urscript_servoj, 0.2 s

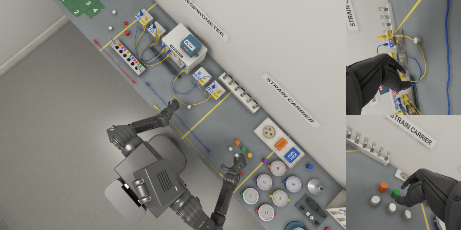R joints -14 49 -14 107 5 -26 57, 469 -313 103, 36 18 -92, 93 -11 34, 12, tips 13 22 104, 13 57 105, 6 36 62, -8 33 55, -18 33 50. L joints -19 22 -19 125 -27 -62 -13, 401 244 119, 32 67 -67, -86 50 8, 12, tips 13 -22 105, 13 -57 105, 6 -37 62, -8 -34 55, -18 -34 49. Torso joints 859. Base. Camera 218 43 1428, 9 10 -99, 73 -68 0
servoj([-0.2458, 0.8470, -0.2457, 1.8728, 0.0834, -0.4455, 0.9959]) # right
rq_move(216) # right
set_thumb([0.013, 0.022, 0.104]) # right
set_index([0.013, 0.057, 0.105]) # right
set_middle([0.006, 0.036, 0.062]) # right
set_ring([-0.008, 0.033, 0.055]) # right
set_little([-0.018, 0.033, 0.050]) # right
servoj([-0.3272, 0.3763, -0.3364, 2.1819, -0.4729, -1.0774, -0.2320]) # left
rq_move(216) # left
set_thumb([0.013, -0.022, 0.105]) # left
set_index([0.013, -0.057, 0.105]) # left
set_middle([0.006, -0.037, 0.062]) # left
set_ring([-0.008, -0.034, 0.055]) # left
set_little([-0.018, -0.034, 0.049]) # left
set_torso([0.859])
set_base([0.000, 0.000, 0.0000])

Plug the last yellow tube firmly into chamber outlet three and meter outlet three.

servoj([-0.3858, 0.7579, -0.1601, 1.9812, -0.1519, -0.5529, 0.9459]) # right
rq_move(215) # right
set_thumb([0.012, 0.021, 0.104]) # right
set_middle([0.005, 0.036, 0.062]) # right
set_little([-0.017, 0.033, 0.050]) # right
servoj([-0.3762, 0.3255, -0.3183, 2.2332, -0.5748, -1.1373, -0.1881]) # left
set_little([-0.018, -0.034, 0.048]) # left
